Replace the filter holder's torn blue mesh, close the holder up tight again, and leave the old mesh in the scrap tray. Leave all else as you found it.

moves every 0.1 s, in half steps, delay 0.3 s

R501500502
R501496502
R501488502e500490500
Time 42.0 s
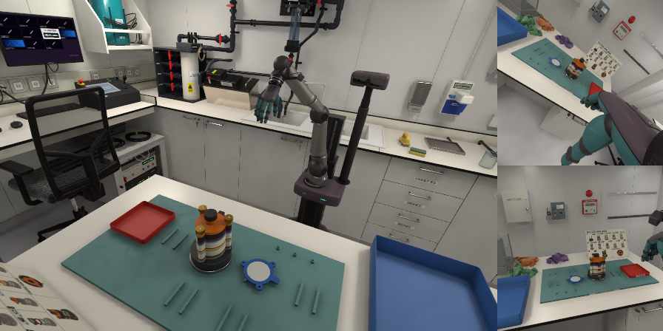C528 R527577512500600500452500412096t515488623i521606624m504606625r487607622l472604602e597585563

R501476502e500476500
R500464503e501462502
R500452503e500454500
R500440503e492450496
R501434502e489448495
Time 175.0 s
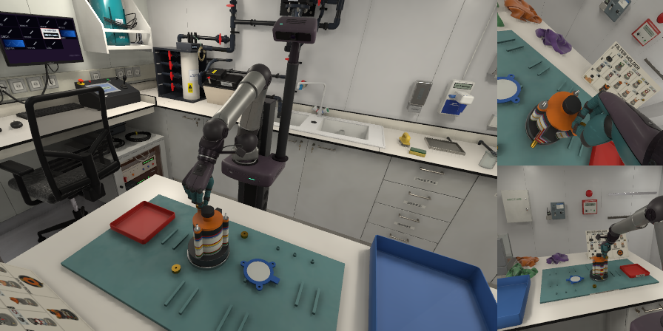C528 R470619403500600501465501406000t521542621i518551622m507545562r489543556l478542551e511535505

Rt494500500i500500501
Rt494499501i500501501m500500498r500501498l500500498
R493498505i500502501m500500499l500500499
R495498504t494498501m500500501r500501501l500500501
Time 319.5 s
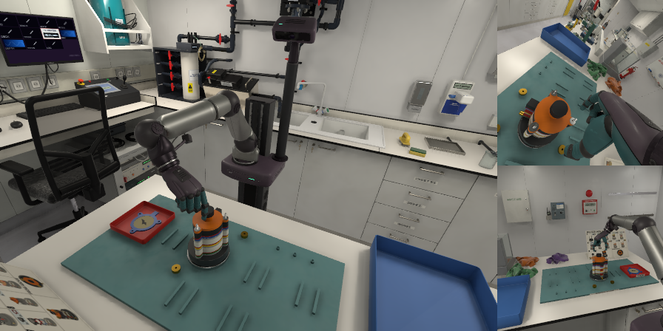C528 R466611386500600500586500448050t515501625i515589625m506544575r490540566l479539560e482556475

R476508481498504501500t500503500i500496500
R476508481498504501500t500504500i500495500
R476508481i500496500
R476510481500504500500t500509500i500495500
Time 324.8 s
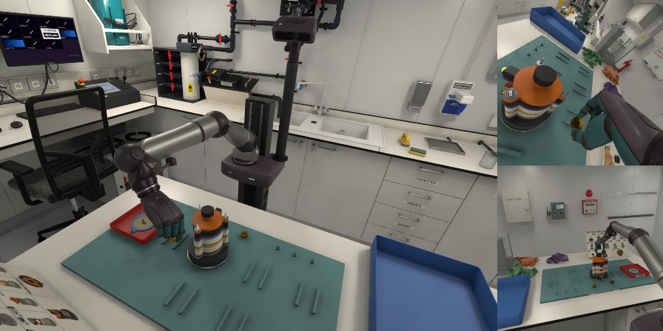C528 R455621375500600499583500445010t515530624i515565625m507545563r490543556l478542551e473573464

R547470523500462500500
hold
hold
hold
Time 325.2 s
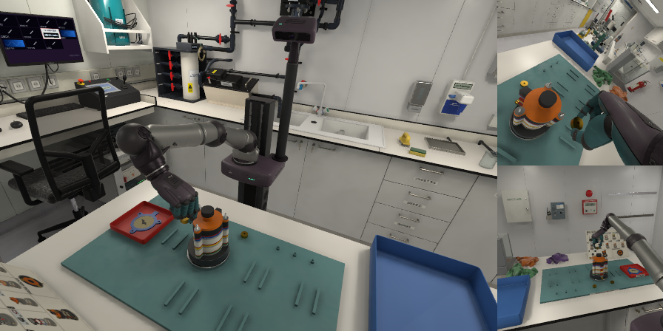C528 R464608378499600499595501469010t515530624i515565625m507545563r490543556l478542551e471580461

hold
hold
hold
hold
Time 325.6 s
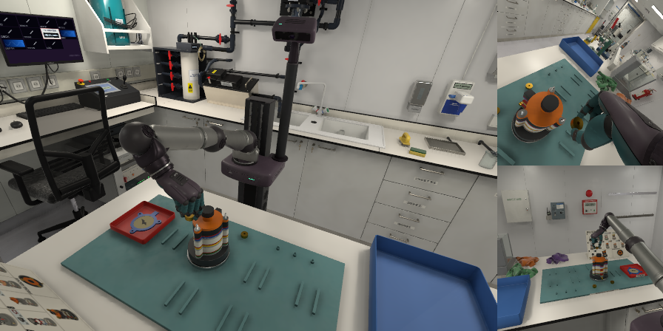C528 R466608379499600500597500474010t515530624i515565625m507545563r490543556l478542551e471585459

R510500505500504500500
R519502510500510500500
R526502514500514500500
R528504517500516500500
R518504513
hold
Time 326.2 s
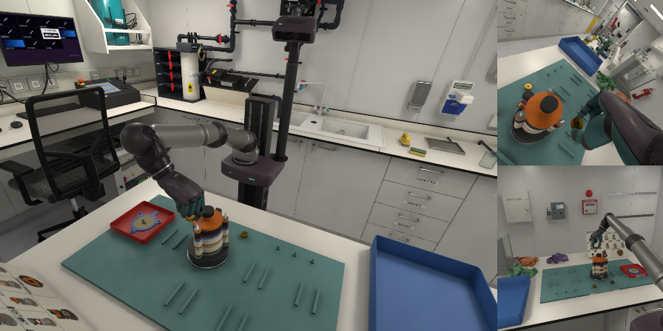C528 R467608378500600500596500472010t515530624i515565625m507545563r490543556l478542551e474578461

hold
hold
hold
hold
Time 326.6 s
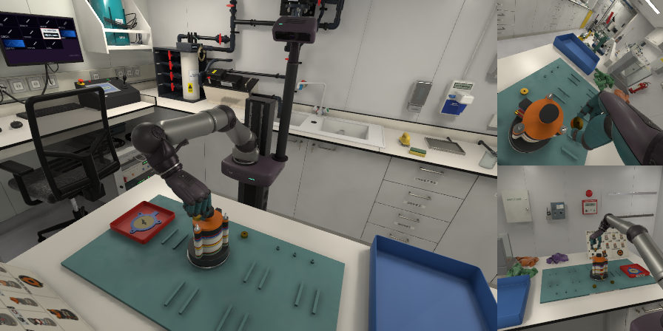C528 R471609380500600500594500466010t515530624i515565625m507545563r490543556l478542551e479567466

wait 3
R496508508
R493520511
R492530514499502498500
R494532513e510490505
R495530510
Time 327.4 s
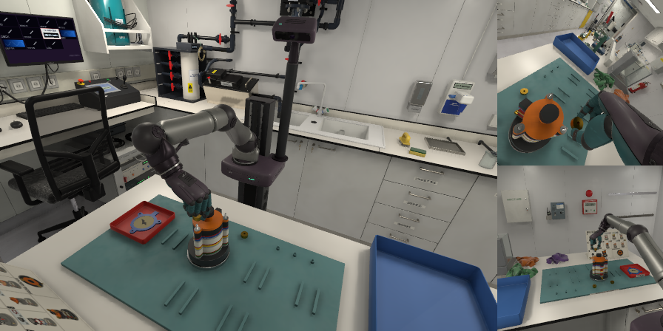C528 R471609380500600500594500465010t515530624i515565625m507545563r490543556l478542551e480567466

R498528507
R500524504
R499520503499502503500
R499514503501516502500
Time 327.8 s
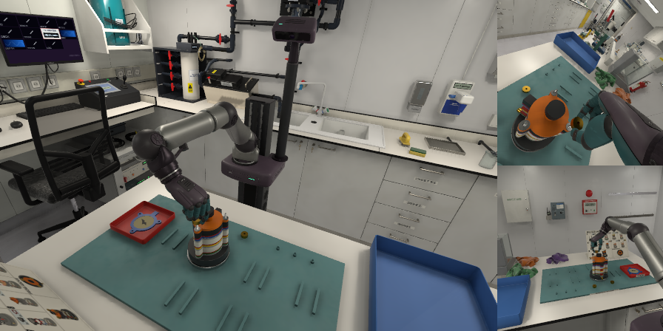C528 R470614382501600500594500465010t515530624i515565625m507545563r490543556l478542551e481564467

R500506504500532500500
R500502504500544500500
R500500504498550501500
R500500504498552501500
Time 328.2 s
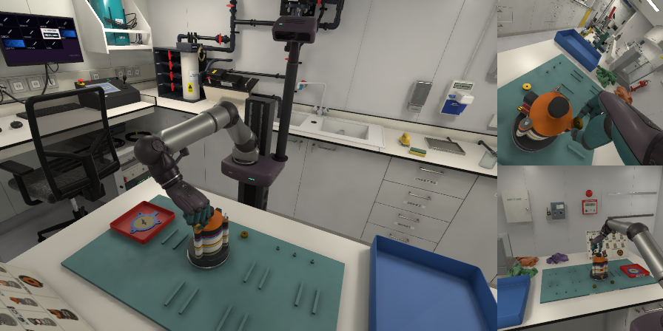C528 R470618382500600500593500463010t515530624i515565625m507545563r490543556l478542551e482564468

R500498504498552501500
R499500503500552500500
R499500503500550500500
R499500503500536500500
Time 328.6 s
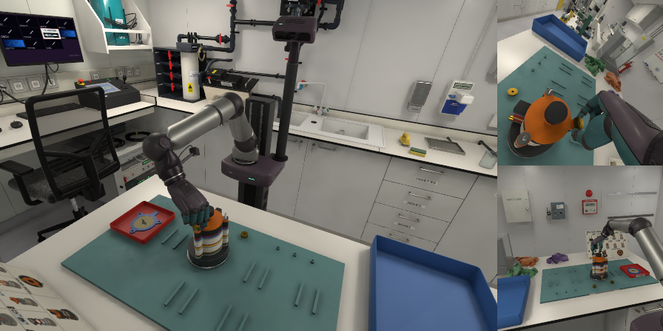C528 R470619382500600500580500440010t514530624i515565625m507545563r490543556l478542551e486556473

hold
hold
hold
hold
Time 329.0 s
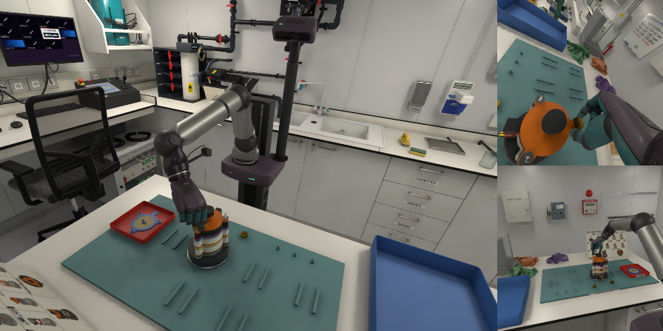C528 R470619382500600500561500420010t514530624i515565625m507545563r490543556l478542551e492550478

Rt503510497i502490497
Rt501503499i501496499
Rt500499500i500501500
Rt500497500i500503500
Rt500495500i500505500
Rt501492500i500507500m500499505r500498503l500499501
Rt501494500i500504500m500498507r500497504l501498505
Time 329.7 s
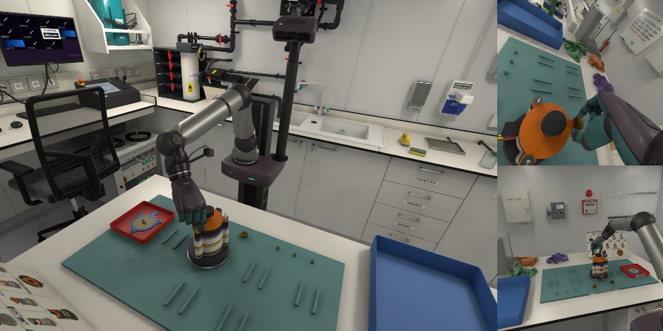C528 R470619382500600500558500419011t514529624i515566625m507545563r490543556l478542551e492550478

Rm500498508r500498506l500499504
Rm500500506l500499503
Rm500501504l500500502
Rr500500502
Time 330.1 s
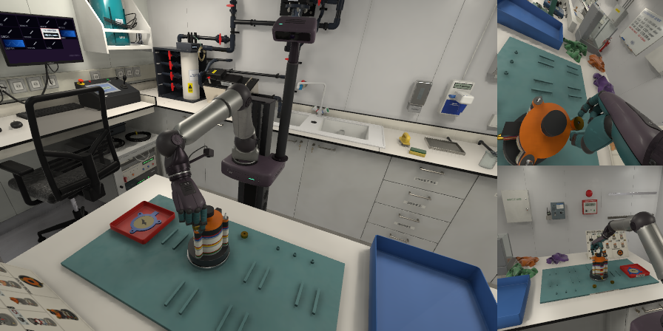C528 R470619382500600500558500419021t515522624i515573625m507544567r490541558l478540553e492550478

Rr500500502l501500502
Rm499500501r500500502l501499503
R501498502500492500500r500500502
R501498502500482500500t500499500i500501500m500500501r500500502
R503498501500472500500
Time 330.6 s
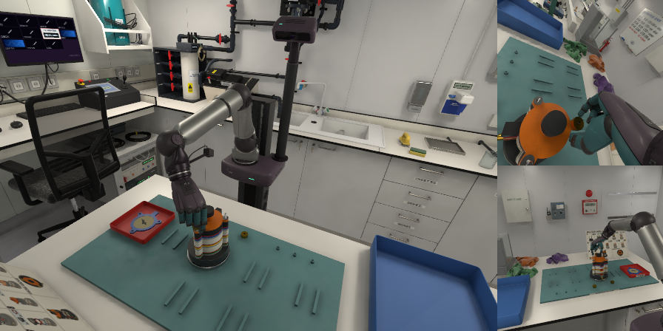C528 R470619382500600500558500419022t515521624i515573625m507544573r490540563l478540557e492550478

R502498499500466500500t500498500
R504498499500466500500e481530473
R506500500500468500500
R520500501
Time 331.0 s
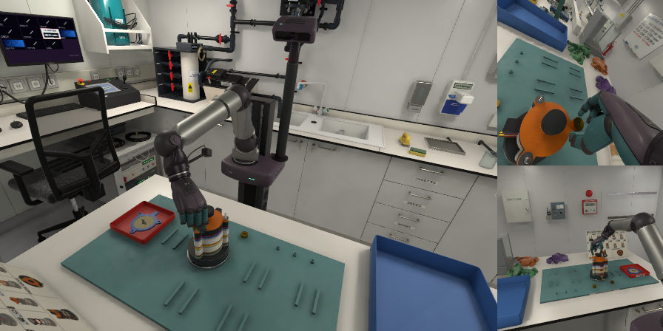C528 R470619382500600500564500423023t515521624i515573625m506544574r490540566l479539559e491551477

R534498500500488500500
R543498495i500501500
R543498488
R536498478t501505500
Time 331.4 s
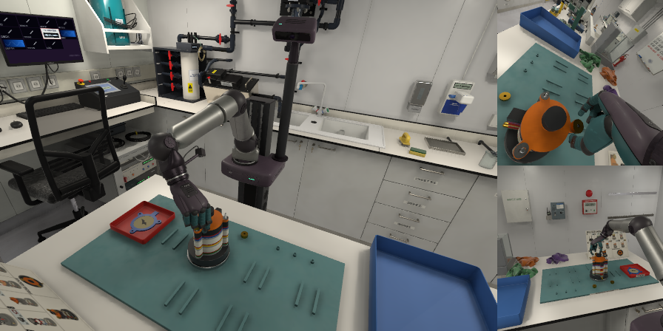C528 R471619381500600500577500436024t515519624i515574625m506544574r490540566l479539560e488555474

R528498468t501510500
R514500458t498513499
R498500454t493515499
R471500464t490510499
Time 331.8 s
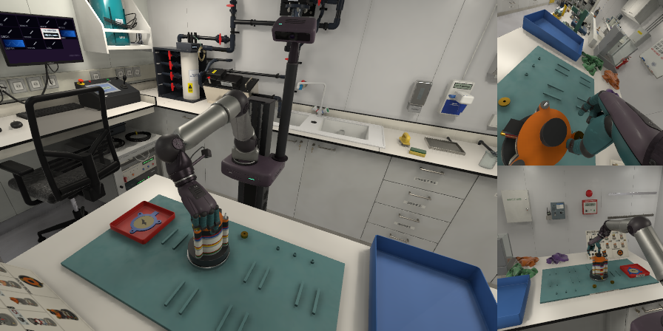C528 R477619380499600500578501437034t518510625i515574625m506544574r490540566l479539560e490555473

R456500480t493505499
R452496503t499498500
R454496519t501495500
R463498533t502494501
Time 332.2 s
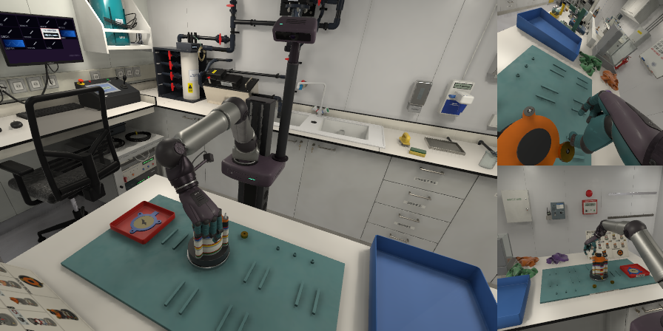C528 R478619373499600500578501438020t515524624i515575625m506544574r490540566l479539560e489561468

R475498541
R494498545e514466527
R508498544
R527498533
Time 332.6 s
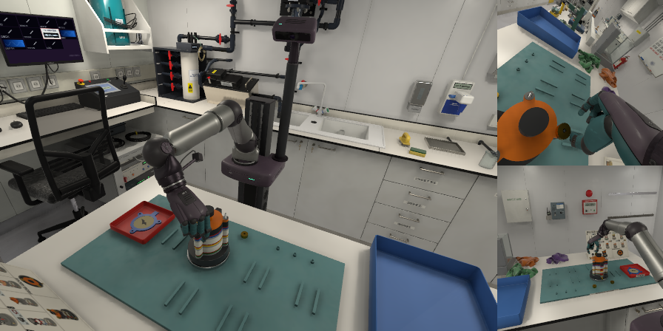C528 R471619374500600500578500438023t514521624i515575625m506544574r490540566l479539560e485562468

R541498517
R543498501
R543500490
R536500478
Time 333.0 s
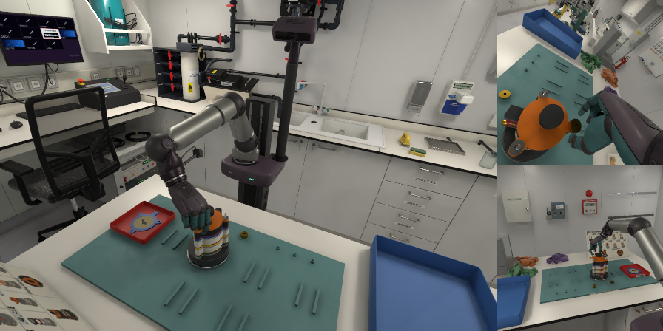C528 R471619380500600500578500438025t515519624i515575625m506544574r490540566l479539560e488556473

R528500468t501509499
R514500458t498513499
R498500454t494515498
R473500463t490511498
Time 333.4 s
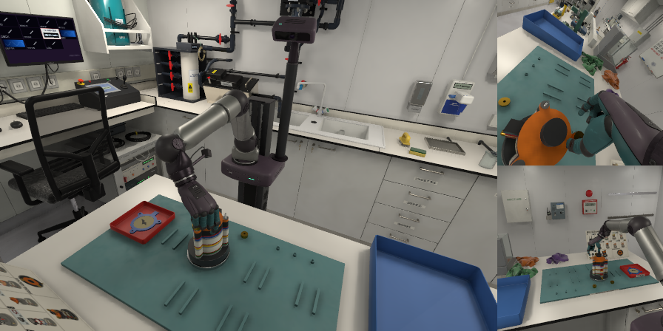C528 R477619380499600500578501437034t517510625i515575625m506544574r490540566l479539560e491555473

R456500480t495503499
R452496503t499497501
R454496519t501494501
R463496533
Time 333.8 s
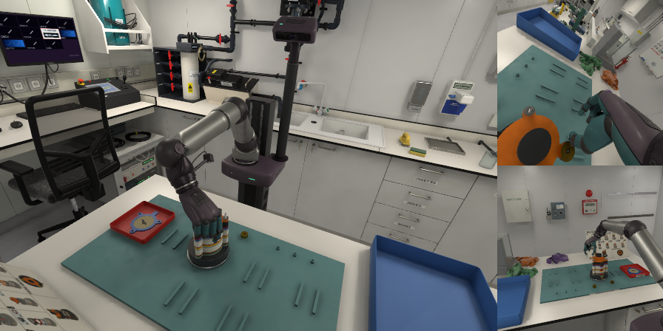C528 R478619373499600500578501437020t515524623i515575625m506544574r490540566l479539560e489561468

R475498541
R492498546
R508498544e521464526
R527498533
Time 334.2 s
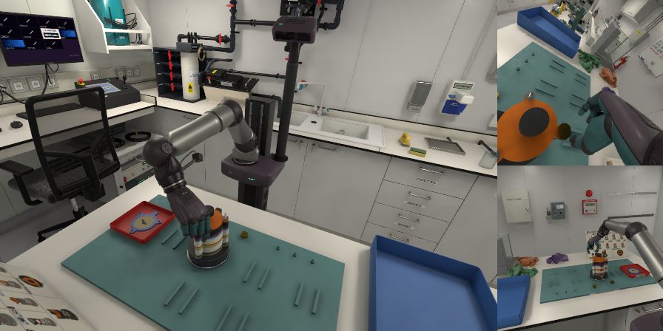C528 R471619374500600500578500438024t514520624i515575625m506544574r490540566l479539560e485562468

R541498517
R545498500
R543498488
R536498478t501505500
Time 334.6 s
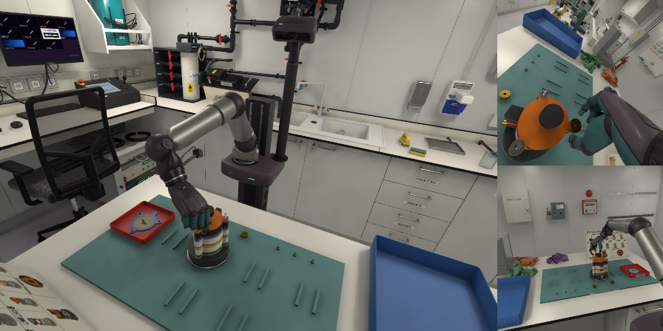C528 R471619381500600500578500437025t515519624i515575625m506544574r490540566l479539560e488556473

R528500466t501509500
R514500458t498513500
R496500455t494515499
R471500464t490510499
